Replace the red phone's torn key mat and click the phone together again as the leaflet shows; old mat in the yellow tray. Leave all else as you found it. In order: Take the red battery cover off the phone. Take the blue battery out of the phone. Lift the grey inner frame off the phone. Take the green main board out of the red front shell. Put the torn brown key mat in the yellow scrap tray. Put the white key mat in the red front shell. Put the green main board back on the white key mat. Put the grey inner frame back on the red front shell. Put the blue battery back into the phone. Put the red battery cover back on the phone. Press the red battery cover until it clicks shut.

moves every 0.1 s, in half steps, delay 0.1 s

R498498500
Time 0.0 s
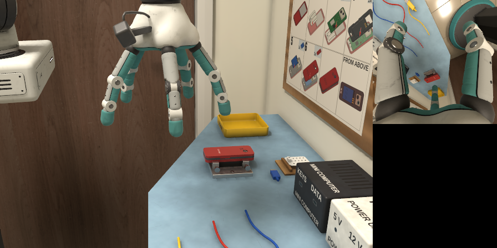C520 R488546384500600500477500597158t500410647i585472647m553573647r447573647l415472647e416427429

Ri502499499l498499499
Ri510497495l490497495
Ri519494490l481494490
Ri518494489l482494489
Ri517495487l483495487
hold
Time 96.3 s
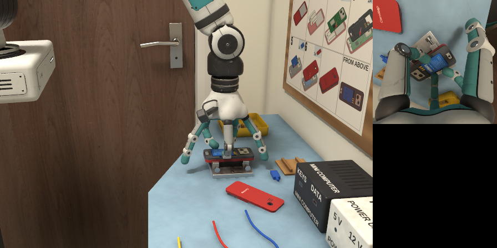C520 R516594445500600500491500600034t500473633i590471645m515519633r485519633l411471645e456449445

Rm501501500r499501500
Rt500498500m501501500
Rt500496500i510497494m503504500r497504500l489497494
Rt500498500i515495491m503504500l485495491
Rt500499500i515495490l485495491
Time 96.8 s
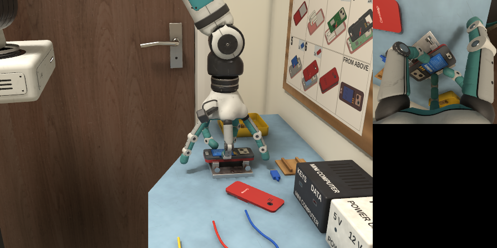C520 R516594445500600500491500600040t500470633i594469642m516522633r484522633l406469643e456449445

Ri513496490m501502500r499502500l488496491
Ri509497493l491497492
Ri506498495l496499496
Ri503499497l494498495
hold
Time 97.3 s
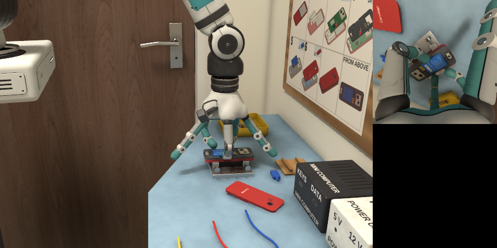C520 R516594445500600500491500600044t500470633i612463630m518524633r482524633l393465635e456449445

Ri504499497
Ri504499496
R498492500t500496503m503504503r498504503l497499497
R498484498t500492507i501500499m505507507r496507507
R500472494500504500500t500493507m504507508r495507508
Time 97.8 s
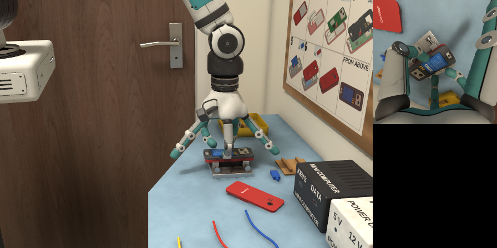C520 R516593445500600500491500600049t500468635i613463629m519526634r481526634l389464631e455449445

R505456484500510500500m503504505r497504505
R514448459500526500500t500497503
R526450426500550498500t500499500
R534470398502568500500t500500499
R541494383502576500500t500501499
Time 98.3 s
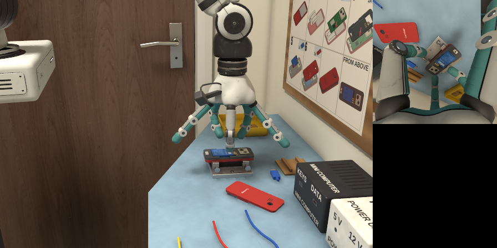C520 R520582434500600500518500598062t500461641i613463629m523532641r477532641l388464630e451445441

R538520392500572500500t500499500
R529538416498556500500t500499501
R517544449498536500500
R507544478500516500500
R500536494
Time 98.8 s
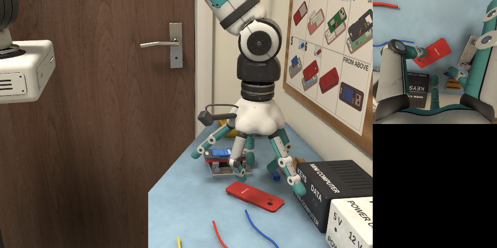C520 R528590412500600500564500577062t500461641i613463629m523532641r477532641l388464630e458454429

R498526500
R498514500498500498500
hold
hold
hold
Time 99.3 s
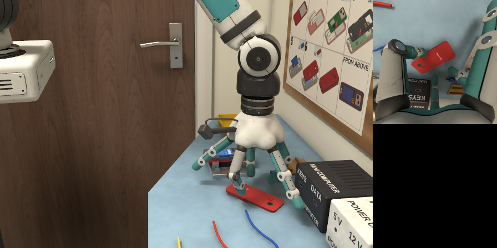C520 R528595412500600500564500577062t500461641i613463629m523532641r477532641l388464630e460457428

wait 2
R498500500
R498504500
R498510502
R498516502
R498518500
R498516498
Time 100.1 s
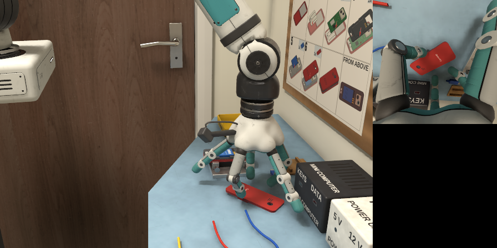C520 R528597412500600500564500577062t500461641i613463629m523532641r477532641l388464630e461459428

R498512500
R498508500
hold
hold
hold
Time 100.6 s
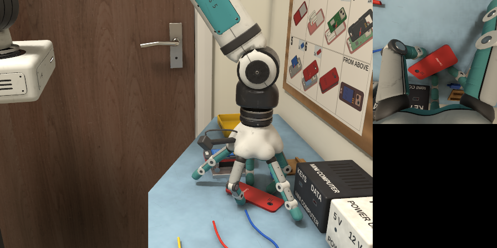C520 R528600412500600500564500577062t500461641i613463629m523532641r477532641l388464630e463461428

R498502500t500504495m498497496r502497496l499500499
R498506500t500506493m497496494r503496494
R498506500m497496494r503496494
Rm497496495r502496495
Rt500501500m497496497r503496497
Rt500497504m499500500r499500500
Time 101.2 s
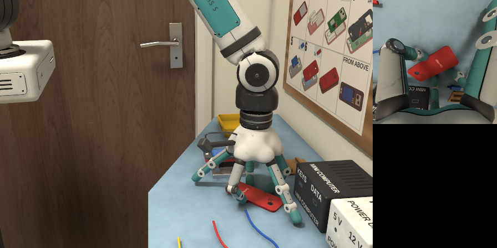C520 R528602412500600500564500577051t500466634i613463629m520527634r481527634l389464631e463461427

Rt500501503i498500502m499499500r501499500l499499499
Rt500505500i494502505m499498499r501498499l502501502
Rr502497499l506502505
Rt500506496i494502505m498496498r503496497l508503506
Ri494502505r503495497l507502505
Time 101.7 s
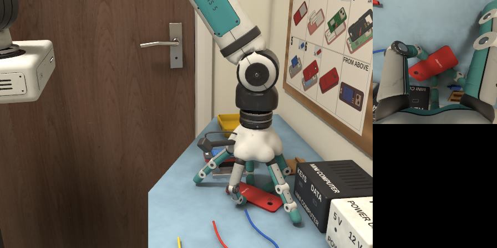C520 R528602412500600500564500577050t500466637i608465633m519526634r481526634l392465633e463461428

Rt500505496i494502505r502495497l506502504
Ri494502504l506502504
R498492500i494502504l507502504
R498484500t500504498i494502504m500498499r501496498l507502504
R498470500
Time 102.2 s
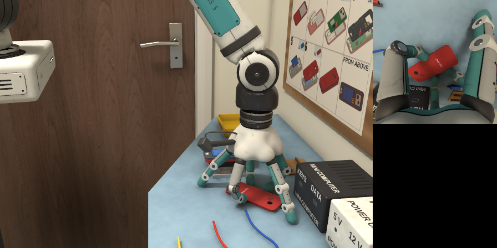C520 R528601412500600500564500577047t500467635i600468640m518525633r482526633l402468641e463461428

R498456500i496501502m499498499r501496499l504501502
R498444502
R496440508500494500500t500505498i497501501m499498499l504501502
R490440529500480500500i497501502
R481446553500464500500i496501502
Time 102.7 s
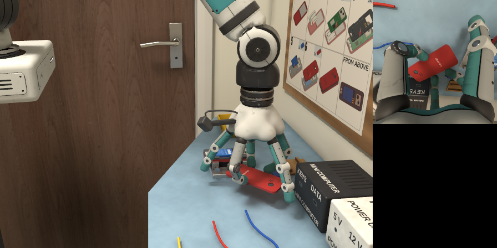C520 R528590413500600500563500578047t500467635i593469643m518525633r482525633l408470644e458454429

R469462582500446502500
R464480602500432502500
R462504606502428500500
R465524596502434500500
R474536570500452502500
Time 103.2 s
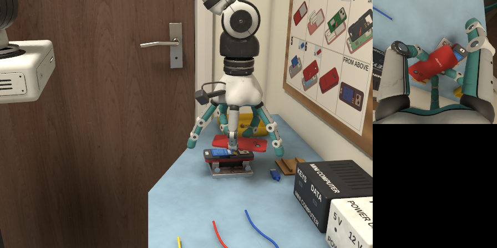C520 R521582434500600500517500599047t500467635i590471645m518525633r482525633l410470645e451445440

R484536543500470500500
R491528519502486500500
R494516504
R498506498
Rm500498500r500496498
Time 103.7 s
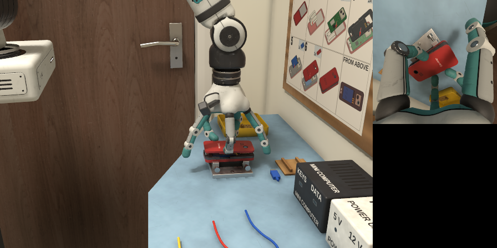C520 R517590445500600500491500600047t500467635i590471645m518525633r482525633l410470645e454447445

hold
hold
hold
hold
hold
R500498500500498500500
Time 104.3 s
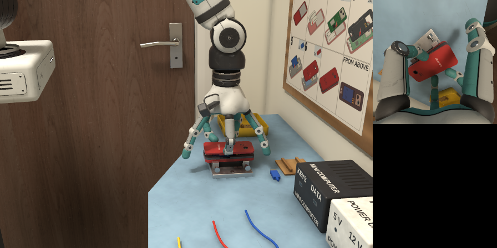C520 R517591445500600500492500600047t500467636i590471645m518525634r481525633l410470645e454448445

R500500500498496498500
R498502500498496498500
R498502500
R498502498500498500500
R498502498
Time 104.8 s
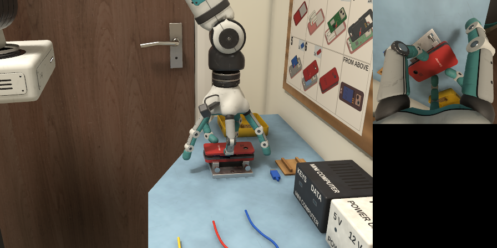C520 R517591445500600499489501599047t500467636i590471645m518525634r481525633l410470645e454448445

R498502500
R498502500
R498502498
R498500496
R500500496
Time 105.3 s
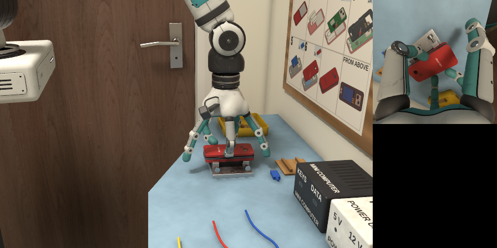C520 R517592445500600499489501599047t500467636i590471645m518525634r481525633l410470645e455448445

R502498498
R502498502
R500498504
R498498502
R498498498
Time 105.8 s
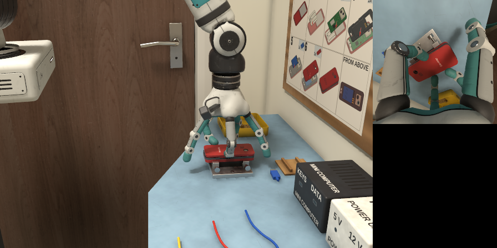C520 R517592445500600499489501599047t500467636i590471645m518525634r481525633l410470645e455449445

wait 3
Rt500503499m500499500r500498500
Rt500501500m500499500r500499500
Rt500499501m500501500r500501500
Rm501501500r499501500
Rt500498501r499502501
Rt500498502m501502500r499502502
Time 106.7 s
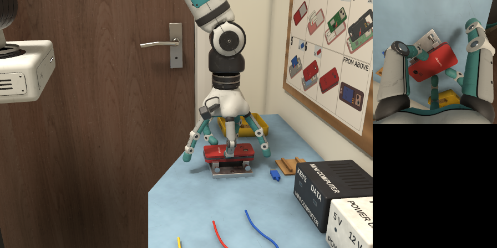C520 R517592445500600499489501599049t500466636i590471645m519526634r481526633l410470645e455448445

Rt500493506m503504504r497504506
Rt500495504i503499499l497499499
Rt500498502i510497495m503503505l491497495
Rt500501499i513496492l487496492
Rt500502498i512496492m500500501l484495489
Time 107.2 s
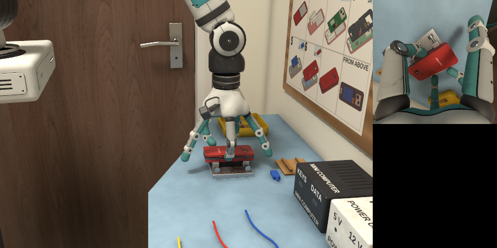C520 R517592445500600499489501599060t500461641i596469642m522531639r478530639l405469642e455448445

Rt500502498i510497492l488496491
Rt500501499i510497492l491497493
Rl495499495
Ri505499496l497499497
hold
